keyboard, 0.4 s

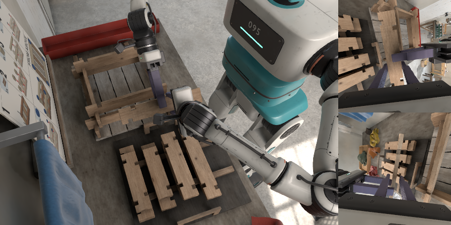R -21 714 498, 24 71 -66, -24 70 67, 34. L 15 713 497, -23 70 67, -23 -71 66, 49. Base. Camera 1709, 1 84 54, 100 -1 0

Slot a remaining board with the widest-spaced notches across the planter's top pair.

R> d1 x34 L> w1 z23
